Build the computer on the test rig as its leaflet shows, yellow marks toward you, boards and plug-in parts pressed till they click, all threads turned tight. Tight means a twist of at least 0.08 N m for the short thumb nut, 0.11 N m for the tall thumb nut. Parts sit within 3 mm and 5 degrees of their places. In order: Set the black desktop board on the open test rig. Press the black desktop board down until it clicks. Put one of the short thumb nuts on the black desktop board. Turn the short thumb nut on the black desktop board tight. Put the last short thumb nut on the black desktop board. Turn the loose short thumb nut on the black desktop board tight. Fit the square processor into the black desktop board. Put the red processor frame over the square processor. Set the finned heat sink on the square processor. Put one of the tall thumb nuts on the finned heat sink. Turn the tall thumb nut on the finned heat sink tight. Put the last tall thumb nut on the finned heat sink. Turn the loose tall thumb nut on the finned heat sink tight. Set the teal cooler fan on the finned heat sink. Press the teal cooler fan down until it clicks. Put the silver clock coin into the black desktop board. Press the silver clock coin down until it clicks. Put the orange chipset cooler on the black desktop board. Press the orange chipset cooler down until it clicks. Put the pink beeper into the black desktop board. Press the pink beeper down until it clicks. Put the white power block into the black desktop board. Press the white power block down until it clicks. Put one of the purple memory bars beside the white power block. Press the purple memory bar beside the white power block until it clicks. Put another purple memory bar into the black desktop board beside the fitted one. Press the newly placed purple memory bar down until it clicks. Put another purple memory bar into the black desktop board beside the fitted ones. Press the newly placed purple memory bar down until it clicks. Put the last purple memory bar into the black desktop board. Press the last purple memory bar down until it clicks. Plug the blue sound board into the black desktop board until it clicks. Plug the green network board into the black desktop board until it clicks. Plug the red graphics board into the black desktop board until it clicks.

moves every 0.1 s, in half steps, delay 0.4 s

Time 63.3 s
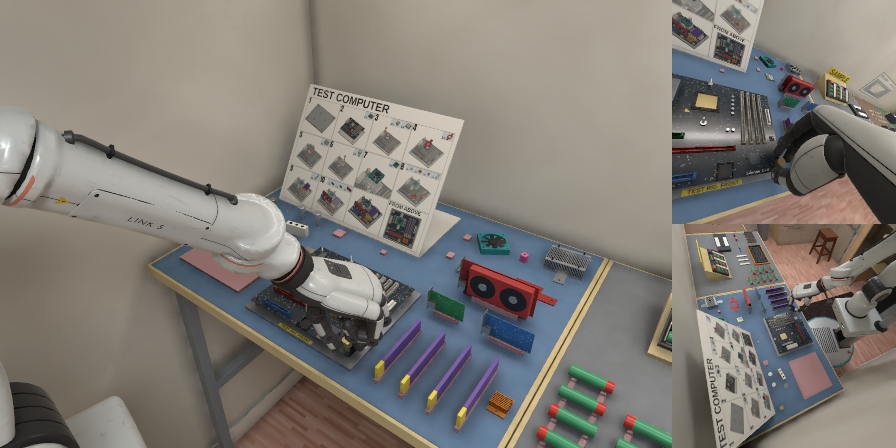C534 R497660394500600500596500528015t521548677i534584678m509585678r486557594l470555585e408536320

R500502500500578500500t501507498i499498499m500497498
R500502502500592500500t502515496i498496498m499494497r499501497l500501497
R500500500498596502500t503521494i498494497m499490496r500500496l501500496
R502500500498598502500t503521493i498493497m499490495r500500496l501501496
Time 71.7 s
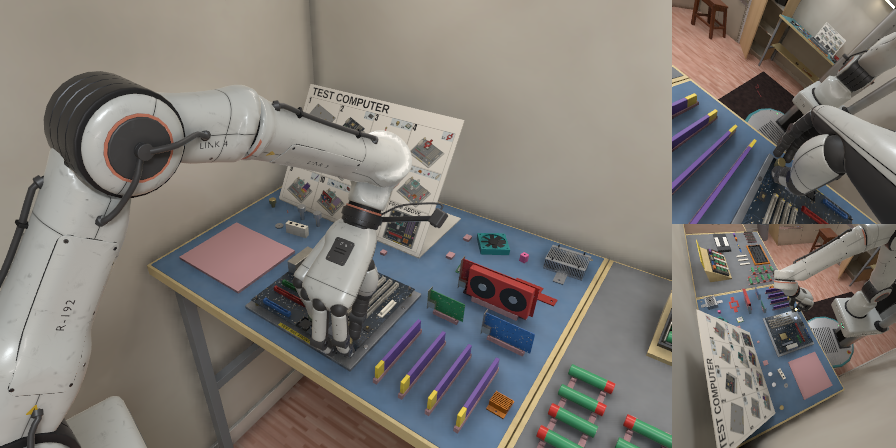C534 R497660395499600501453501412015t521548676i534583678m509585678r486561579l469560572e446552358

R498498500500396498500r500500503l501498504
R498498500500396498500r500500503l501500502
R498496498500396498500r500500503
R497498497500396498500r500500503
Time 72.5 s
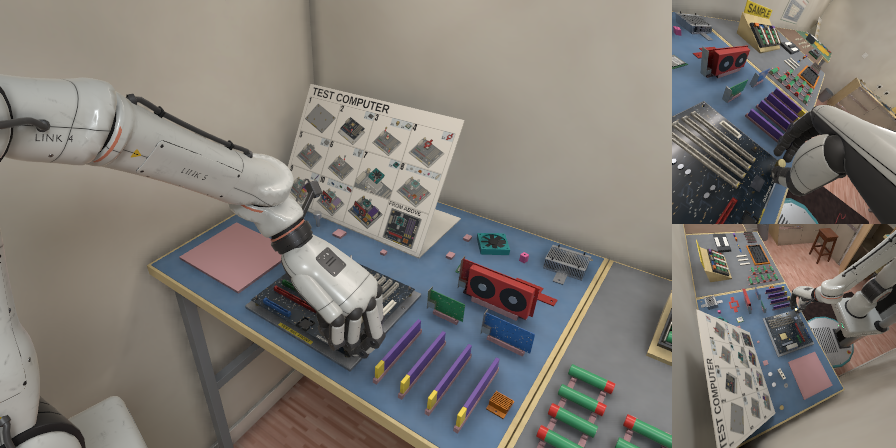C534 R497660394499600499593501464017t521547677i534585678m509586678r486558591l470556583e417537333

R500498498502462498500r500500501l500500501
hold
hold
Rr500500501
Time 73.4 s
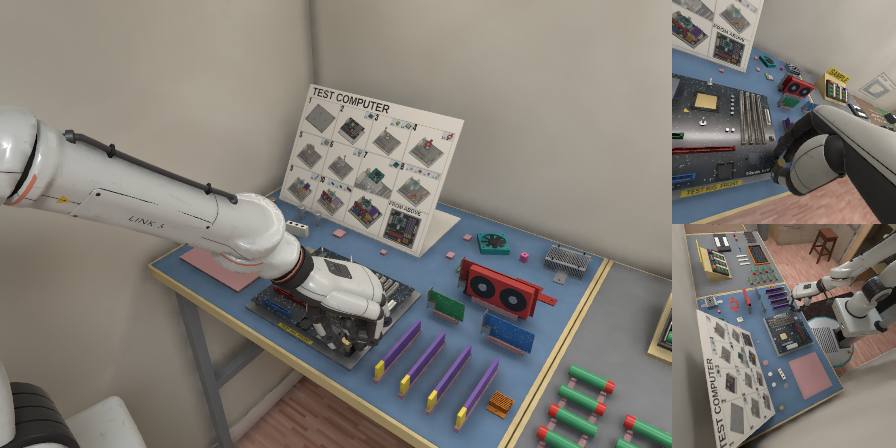C534 R497661394500600500596500528017t522547677i534585678m509586678r486557593l470556584e408536321

R500500500500548500500m500501500
R500500500500578500500t500504499i499500500m500498499
R500502500500592500500t501515496i498495498m500493497r500500498l501500498
R500502500498596502500t502525492i498490496m499488495r500500496l501501496
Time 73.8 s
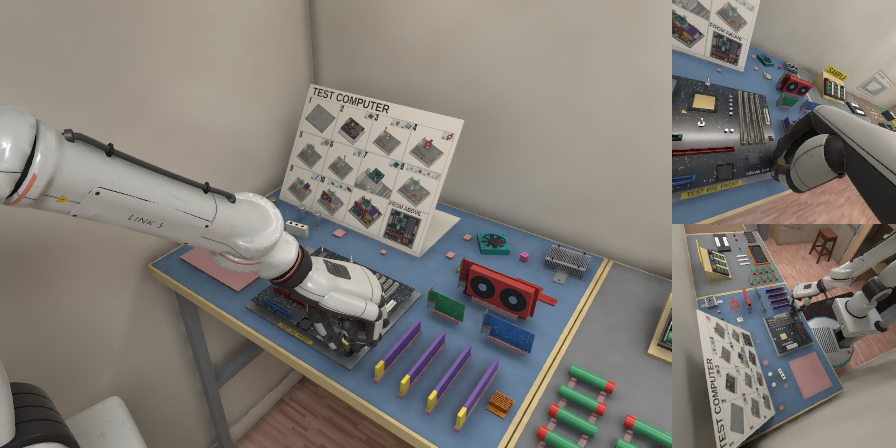C534 R497661394500600500597500523011t522548677i534581678m509580678r486557594l469556585e409536321

R502500500498600502500t503529489i498487495m499487493r500500496
R502500500498602502500r500500496l501501496
R502500500500604502500m500487494r499500496l501501497
R502500498500604502500r499500496l500501497
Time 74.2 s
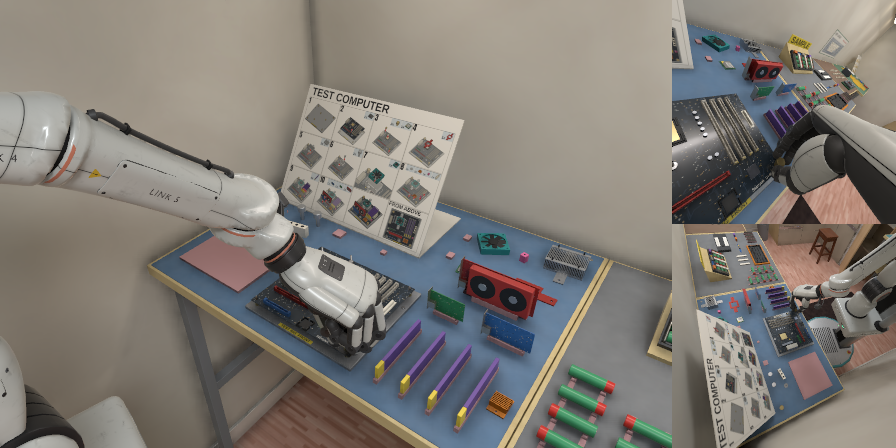C534 R497661394500600501594500465008t521550677i533579678m509579678r486557593l470556584e417537333

R504500499500602502500m499487494r500501496l500500497
R504502499500606502500r500501496l500501497
R505502497502602502500
R503502497502604502500r500501497l500501497
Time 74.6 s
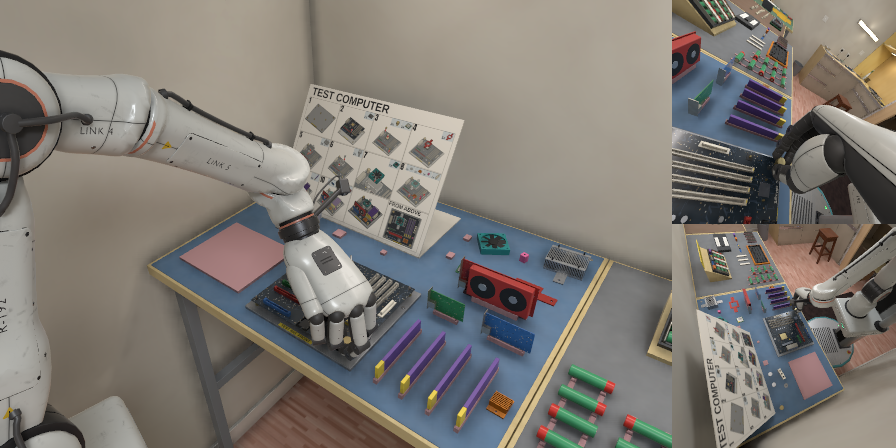C534 R497661394501600501543500409006t521551676i534578677m509579678r486557587l470557579e430543351

R503502497502604502500
R503502497502606502500r500502498l500501497
R503502495504604501500
R501502494504602501500r499502498
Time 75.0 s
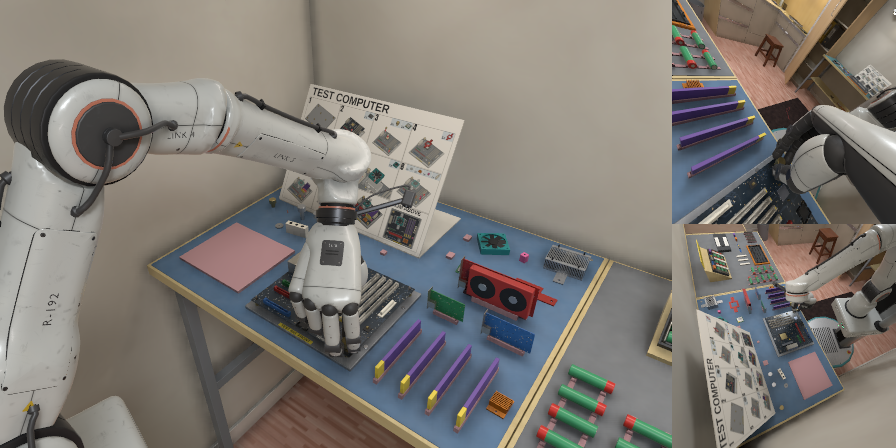C534 R497661395501600500466500406005t521552676i534578677m508579678r486558583l469559575e444551359

R501500496504574501500
R501500496504530501500
R501500496502506500500
hold
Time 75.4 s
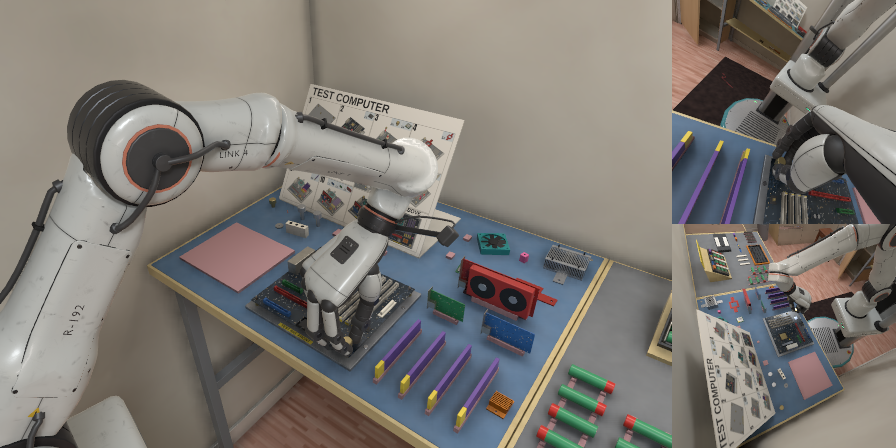C534 R497661395500600499409500458005t521552676i534578677m508579678r486560580l469560572e452554354

Rt503524491i497489496m499488494
R501502496502498498500t501511497i499495499m500494498
R501500496502496498500t500499500i501500500m501500500
R500500498502488498500t500499500i500501500m500501500
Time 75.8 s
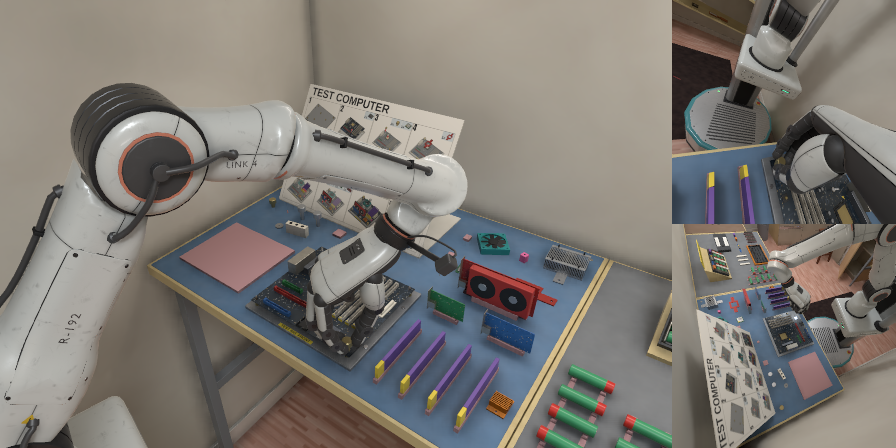C534 R497660395499600499402499480005t521552676i534578677m508579678r486561579l469560572e453553353

R500500498500478500500t500499500i500502500m500501500
R500498498500450500500t500498500i499502500m500502500
R500498498500416498500t500497500i500503500m500503500
R498496500500398498500i500502499m500503499
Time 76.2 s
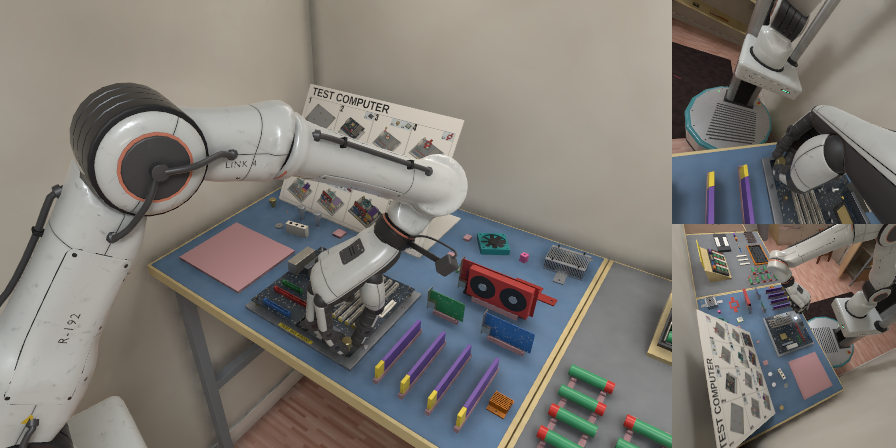C534 R497660395499600500402499478008t521550676i535579678m509580678r486561579l469560572e453553353

R498496500498396498500t500500499
R498498500496396499500t500501500
R498498502498394500500i500501500m500501500r501499502l500498503
R498498502498394498500i499502501m500501501r501499505l500498505
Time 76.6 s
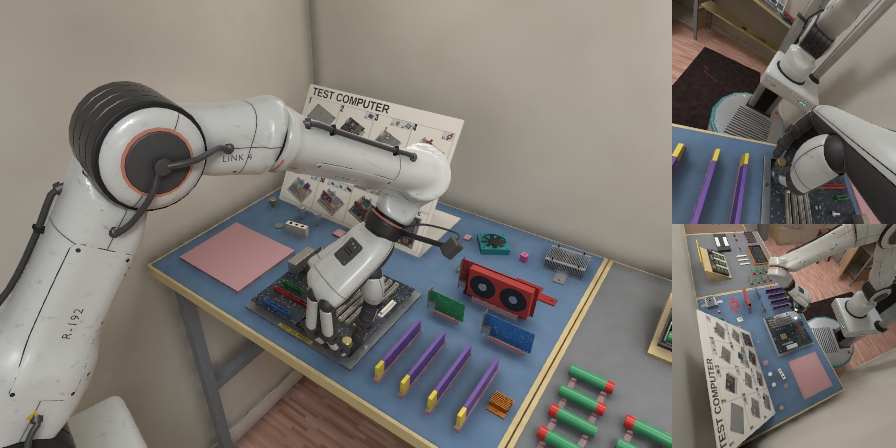C534 R498660394500600501423501436014t521548676i534583678m508583678r486561579l469560572e448553357

R498496500498394498500r501498505l501496506
R496496499498396498500t500499500r500498509l501498507
R496498499500396498500r499498507l501500505
R497498497500398498500r499499506l500501504
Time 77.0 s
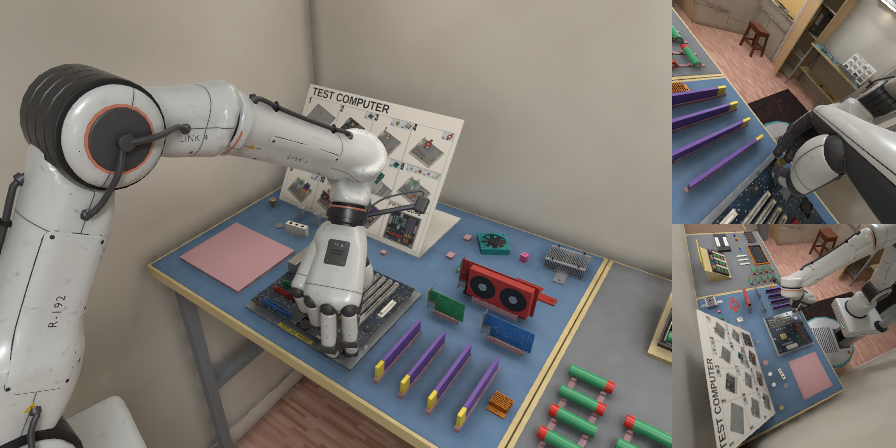C534 R497660395499600501492501400015t521548676i534584677m508585677r486560581l468558573e436547356

R498498498500396498500l501500502
R498498498502398498500r500500502l501500502
R497498497502402498500l501499501
R497498497502412498500r500500501l500499501
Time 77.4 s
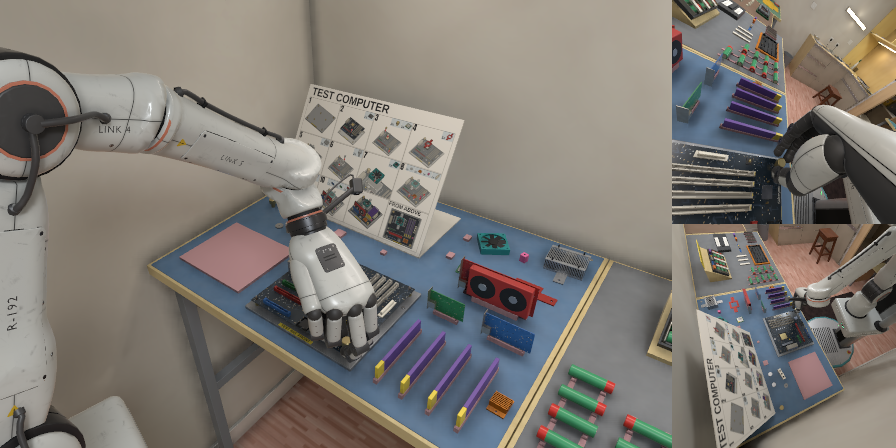C534 R497660394499600500566501425017t521547676i533585678m508585678r486557590l469556581e423539342

R497500497502424498500
R499500496504438499500l500500501
R500498498504466499500
hold
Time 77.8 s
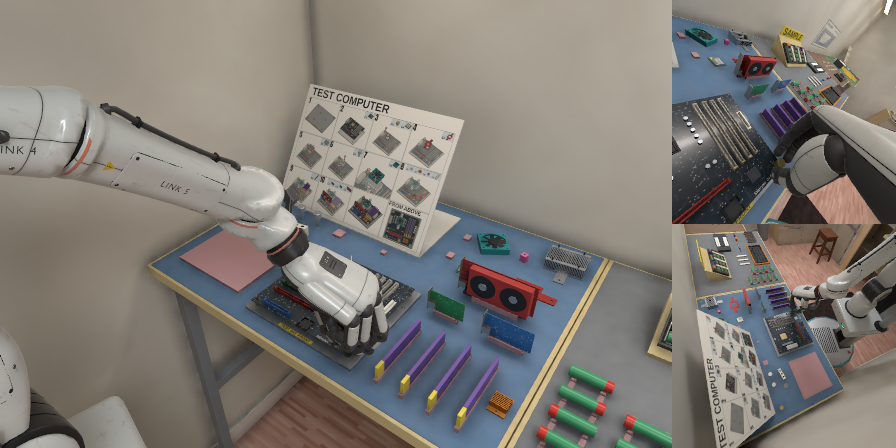C534 R497661394499600499600501491017t521547676i533585678m508585678r486557593l470556584e412536325

R500498498502500498500
hold
hold
Rt500502500i500498500m501497500
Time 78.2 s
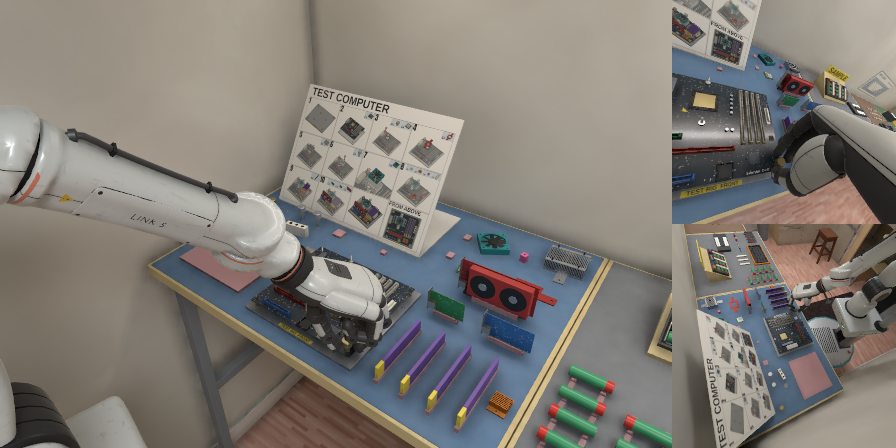C534 R497661394499600499596501528017t521547676i533585678m508585678r486557593l469556584e408536321

R498500500500504500500t500504500i500496500m501495500
R498500500500510502500t500504500i500496500m500495500
R500500500500520502500t500499500i500495500m500494500
R500500500500548500500i500495500m500499499
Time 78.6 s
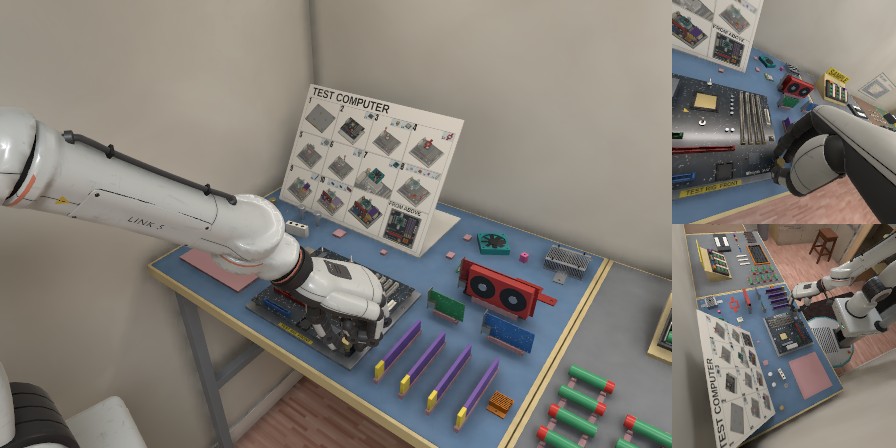C534 R497661394500600500596500528017t521547676i533585678m508585678r486557593l469556584e408536320

R500500500500576500500t501505499i500498499m500497498
R500500500500592500500t502517495i498494497m499492495r500501497l501500497
R500500500498598500500t503526491i497490495m499487494r500500496l501501496
R502500500498602502500t503528490i497488495m499486494r500500496
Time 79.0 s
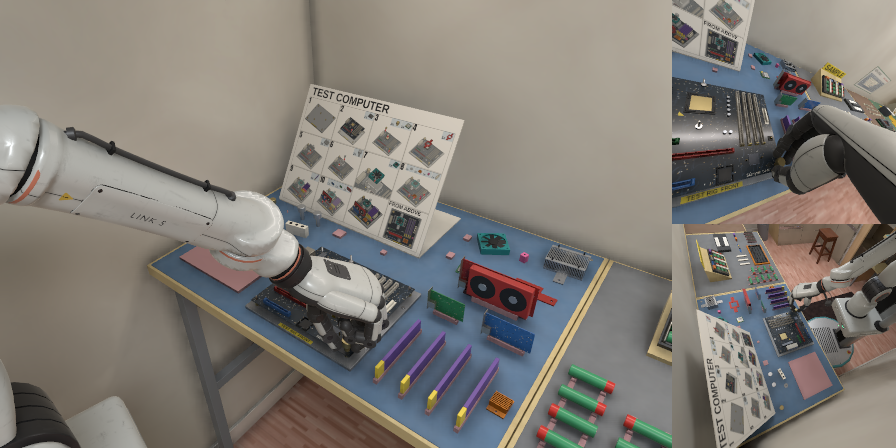C534 R497661394499600500599501515011t521548677i534580678m509580679r486557593l469556584e410536323

R502500500498602502500r500500496l501501496
R502500500498604502500m499488494r500500496
R502500500500604502500r500501496l501501497
R502500498502604502500r500501496l500501497
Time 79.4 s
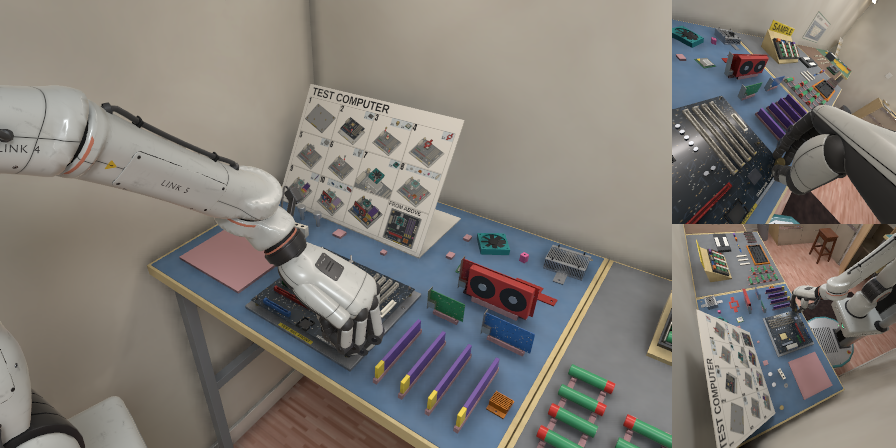C534 R497661394500600501586500448007t521551676i533579677m509579677r486557590l470556581e420538338

R502502498502602502500
R502502498500604502500r499501496l500501497
R503502497502604502500
R503502497502604502500r499501497l500501497
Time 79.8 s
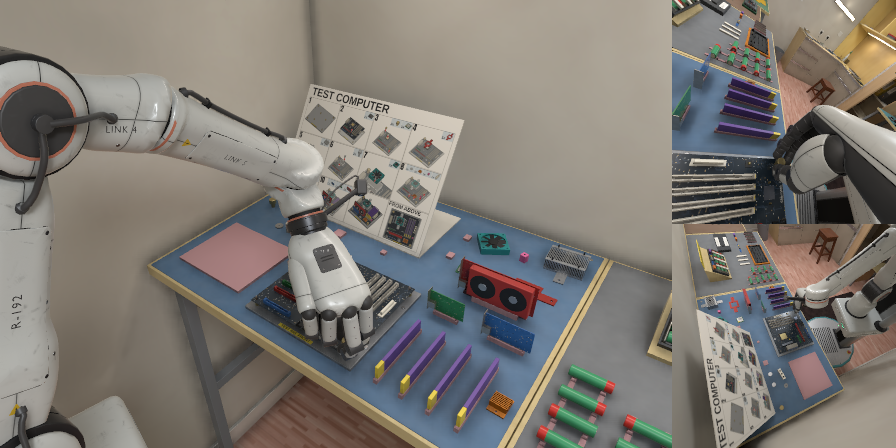C534 R497661394501600500523500403006t521551676i533579677m509579677r486558585l470557577e433545354

R503502497502602502500
R503502497502604502500t503526490r500502498
R501502496504602501500
R501500496504574501500
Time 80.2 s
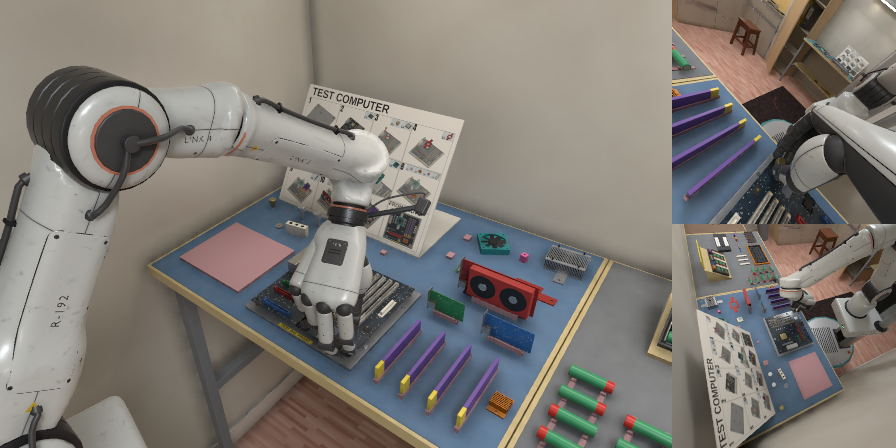C534 R497661395501600499448500415006t521551676i533579677m509579677r486559581l469559574e447552359

R500500498504530501500t508525491i498490496m499484493r500501500
hold
R498500500502502498500
hold
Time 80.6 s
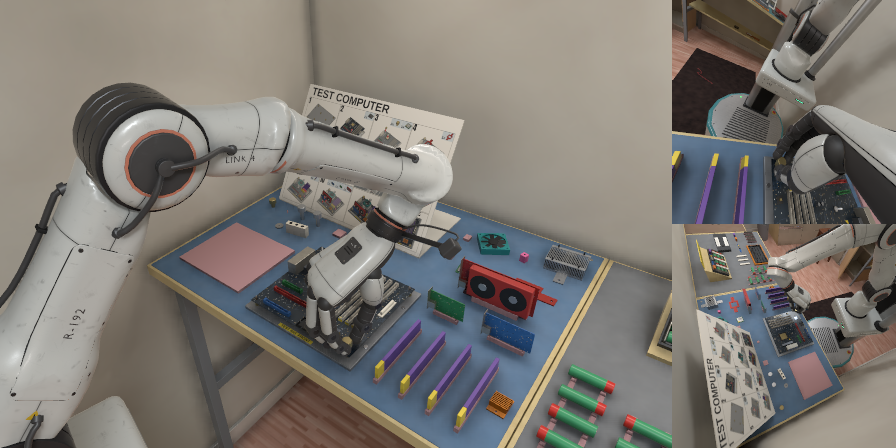C534 R498661394500600498404499473005t516552675i533577677m509581678r486560579l469559572e453554353

R500500500t511525491i498492497
Rt510523492m499484493
R500500500500498500500t504510497i499497499m499493497
R500500500502496500500t499500500i499500500m499500500
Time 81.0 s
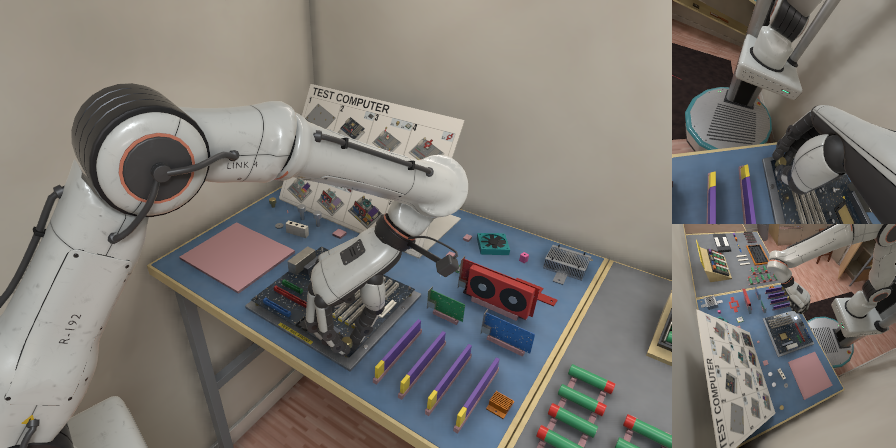C534 R498661394500600499402499480005t516553675i534577676m509581678r486561580l469559572e453553352

R498500500502490498500t500499500i500501500m500501500
R498498500500478498500t500498500i500502500m501501500
R498498500500450500500t500498500i500502500m501502500
R498496500500420500500t500498500i500502500m500502500
R498496502500402498500i500501499m500502499
